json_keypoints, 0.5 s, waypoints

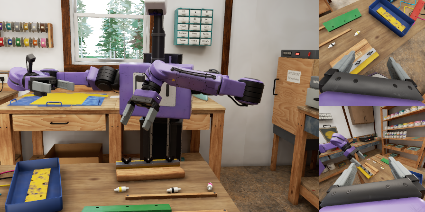R 481 -266 274, 32 95 -7, 95 -31 5, 94. L 464 -3 159, 52 -29 -80, -49 -87 -1, 94. Camera 1385 232 413, -97 -16 -20, -17 99 2
{"right": {"points": [443.2, -380.0, 282.4, 426.9, -248.6, 271.3, 535.1, -284.2, 276.9]}, "left": {"points": [401.2, 31.0, 254.9, 436.3, -52.9, 158.1, 492.1, 46.4, 159.3]}}

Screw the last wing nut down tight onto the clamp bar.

{"right": {"points": [443.7, -380.1, 281.9, 427.4, -248.7, 270.8, 535.6, -284.4, 276.3]}, "left": {"points": [390.4, 31.1, 257.1, 436.7, -53.0, 165.3, 484.6, 50.5, 165.4]}}
